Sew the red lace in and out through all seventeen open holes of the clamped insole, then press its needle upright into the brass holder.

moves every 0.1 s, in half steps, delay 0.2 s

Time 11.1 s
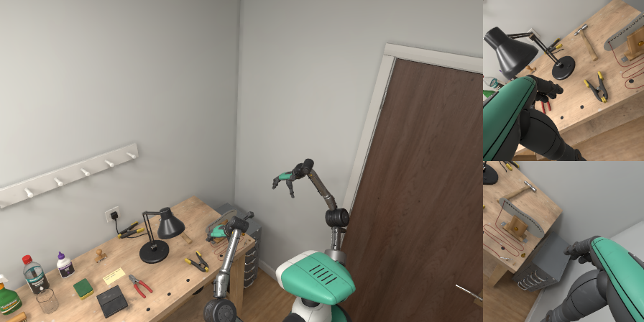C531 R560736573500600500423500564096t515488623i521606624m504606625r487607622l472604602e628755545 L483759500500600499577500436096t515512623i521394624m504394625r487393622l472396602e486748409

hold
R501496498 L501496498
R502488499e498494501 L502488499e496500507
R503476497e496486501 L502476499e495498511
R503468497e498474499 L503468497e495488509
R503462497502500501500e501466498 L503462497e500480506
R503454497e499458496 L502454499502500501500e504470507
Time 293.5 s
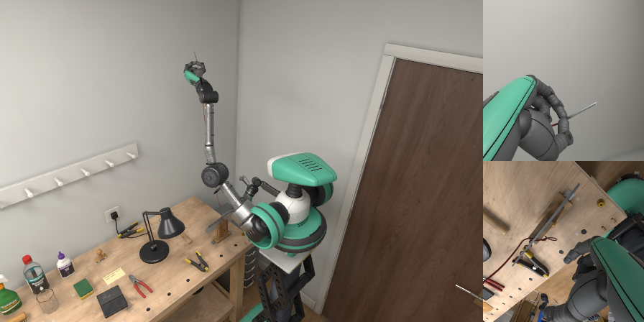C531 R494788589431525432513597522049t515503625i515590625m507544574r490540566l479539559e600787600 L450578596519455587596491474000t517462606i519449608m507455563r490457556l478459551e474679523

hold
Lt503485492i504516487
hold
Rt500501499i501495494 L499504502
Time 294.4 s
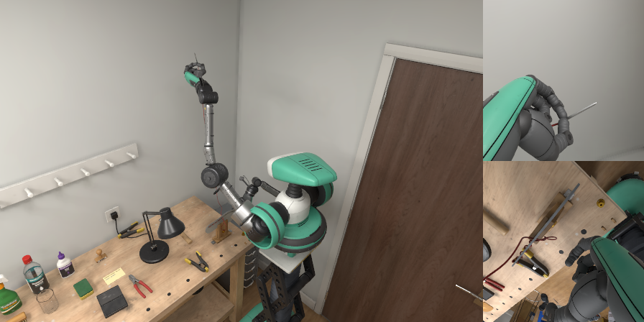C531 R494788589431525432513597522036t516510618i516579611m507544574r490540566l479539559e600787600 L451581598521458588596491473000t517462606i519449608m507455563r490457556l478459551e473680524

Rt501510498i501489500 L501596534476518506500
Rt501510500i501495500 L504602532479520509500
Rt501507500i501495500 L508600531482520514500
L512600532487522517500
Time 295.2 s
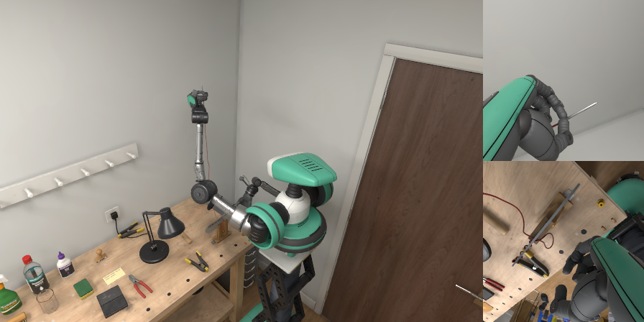C531 R494788589431525432513597522009t517529606i518562608m507544574r490540566l479539559e600787600 L455620611547485587588494452000t517462606i519449608m507455563r490457556l478459551e461705524

Rt500503500i500500499 L511602522495522532500e492568492
Ri500501500 L511602522497520532500
Rt500501500 L511602522497518532500
L511606520495518534500
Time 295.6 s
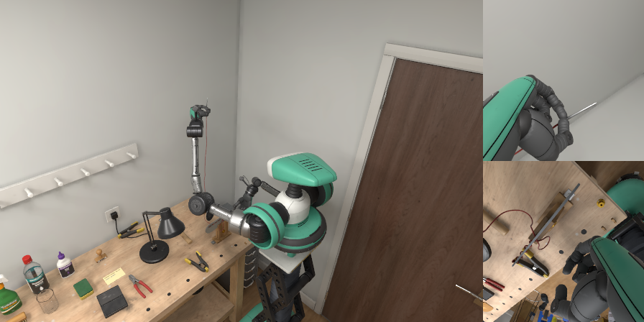C531 R494788589431525432513597522008t517530607i518562607m507544574r490540566l479539559e600787600 L458645616563500578577512438000t517462606i519449608m507455563r490457556l478459551e458724523

L512604518493516535500
L512602518493514535500
L514602518493514535500
L516602517493514535500
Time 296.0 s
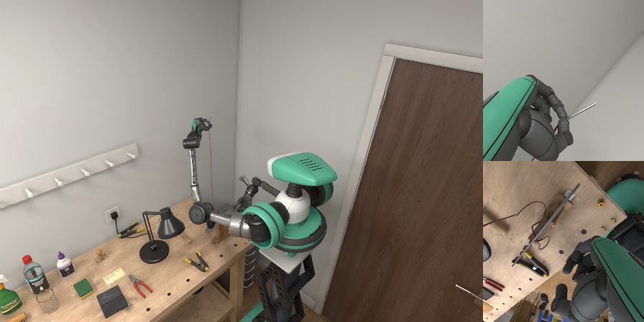C531 R494788589431525432513597522007t517531607i518563608m507544574r490540566l479539559e600787600 L460664619569516571566526429000t517462606i519449608m507455563r490457556l478459551e458733521

L517602513491514535500
L514602508489514534500
L508602500489514534500
L504602493489516532500
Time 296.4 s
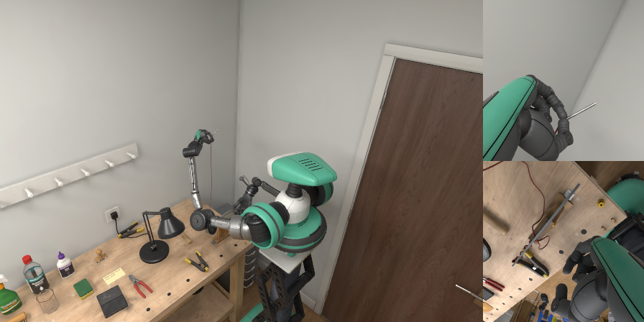C531 R494788589431525432513597522007t517531607i518563608m507544574r490540566l479539559e600787600 L464686622569537562551536422000t517462606i519449608m507455563r490457556l478459551e459742519

L499602487489518532500
L496602484490520530500
L492602483490522528500
L492604483488524528500
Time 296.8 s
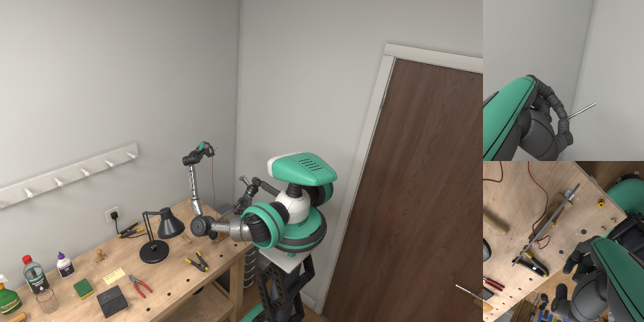C531 R494788589431525432513597522007t517531607i518563608m507544574r490540566l479539559e600787600 L464711620563560550530540413000t517462606i519449608m507455563r490457556l478459551e460749514

L492604483489526526500
L492604483491528525500
L494604484492530523500
L495604486492532523500
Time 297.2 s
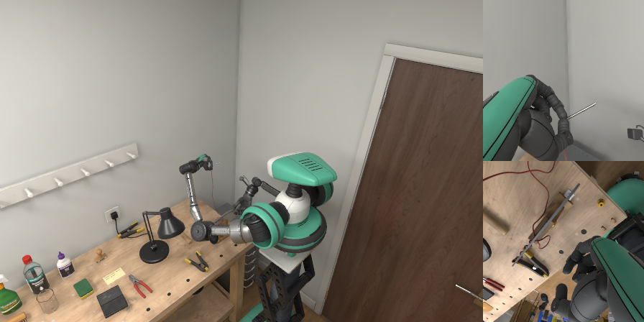C531 R494788589431525432513597522007t517531607i518563608m507544574r490540566l479539559e600787600 L463731617558573536510538408000t517462606i519449608m507455563r490457556l478459551e461752512

R498502499 L497602489494532523500
R496506501502502499500 L499598496494532523500
R493514502503504497500 L504594501496532522500
R491522504503506497500 L507590506496534522500i504516486
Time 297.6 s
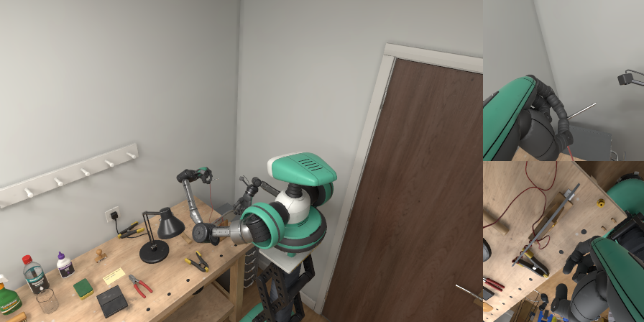C531 R494788589431525432513597522007t517531607i518563608m507544574r490540566l479539559e600787600 L461756613551584518480532407000t517462606i519449608m507455563r490457556l478459551e463755514

R486530505503510495500 L508592510496534522500
R482540504506512493500 L511590513498532524500
R478544504506512493500 L511590513498530524500
R478544504506512493500 L511588511498530524500e512488532
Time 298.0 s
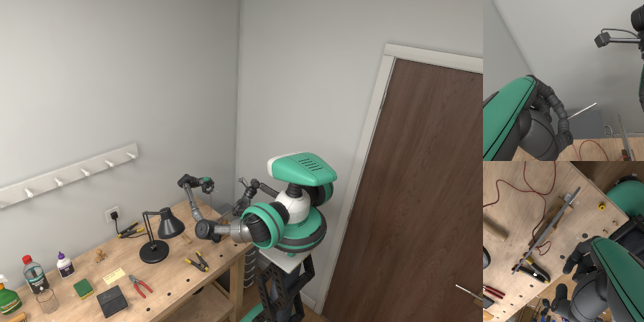C531 R491794590428529436518595524007t517531607i518563608m507544574r490540566l479539559e599788598 L462776614540592504454524414000t517462606i519449608m507455563r490457556l478459551e466755521

R478542506506512493500 L511588511500526525500e511490528
R478536511505512495500 L510582509500522523500
R478524511505508497500 L509570506499516518500
R483516510503506497500 L508558502499510512500
